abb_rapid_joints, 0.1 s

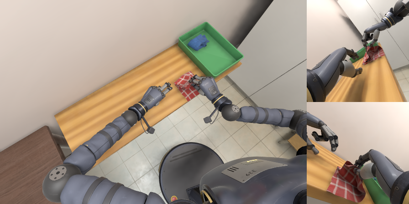R joints 21 37 -62 125 -42 -54 76, 501 -49 71, 73 22 -65, 63 19 76, 0, tips 16 40 123, 23 56 125, 7 54 125, -10 43 56, -22 42 51. L joints 74 58 -112 106 49 24 17, 494 96 47, 32 -63 -71, -32 64 -70, 41, tips 14 -36 125, 21 -90 125, 4 -93 125, -10 -40 66, -21 -39 59. Torso joints 639. Base. Camera 228 238 751, 33 -10 -94, -32 -95 -1
T_ROB_R: MoveAbsJ [20.8,36.8,-61.7,124.8,-42.4,-53.7,75.7], vmax, fine, tool0;
T_ROB_R: g_MoveTo 0.0;
T_ROB_R: Set_thumb [16.0,40.1,123.3];
T_ROB_R: Set_index [23.4,55.7,125.0];
T_ROB_R: Set_middle [6.7,54.0,125.2];
T_ROB_R: Set_ring [-10.0,43.2,55.9];
T_ROB_R: Set_little [-21.8,41.7,50.8];
T_ROB_L: MoveAbsJ [73.5,58.5,-111.9,106.3,49.3,24.1,16.8], vmax, fine, tool0;
T_ROB_L: g_MoveTo 40.9;
T_ROB_L: Set_thumb [14.1,-35.9,124.5];
T_ROB_L: Set_index [20.9,-90.3,125.3];
T_ROB_L: Set_middle [3.9,-93.5,125.0];
T_ROB_L: Set_ring [-9.5,-39.7,66.3];
T_ROB_L: Set_little [-21.4,-38.5,59.1];
Set_torso [638.7];
Set_base [0.0,0.0,0.0];

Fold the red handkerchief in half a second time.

T_ROB_R: MoveAbsJ [20.0,37.4,-62.4,124.4,-45.0,-53.2,77.8], vmax, fine, tool0;
T_ROB_R: Set_thumb [16.9,57.2,116.3];
T_ROB_R: Set_index [21.5,45.9,121.1];
T_ROB_R: Set_middle [5.3,45.9,120.7];
T_ROB_R: Set_ring [-10.2,43.4,55.8];
T_ROB_R: Set_little [-21.3,41.3,51.1];
T_ROB_L: MoveAbsJ [73.4,58.4,-111.9,106.1,49.3,24.1,16.8], vmax, fine, tool0;
T_ROB_L: g_MoveTo 41.4;
T_ROB_L: Set_thumb [13.9,-35.9,124.6];
T_ROB_L: Set_index [20.7,-89.6,125.5];
T_ROB_L: Set_ring [-9.6,-39.7,66.4];
T_ROB_L: Set_little [-21.0,-38.7,58.6];
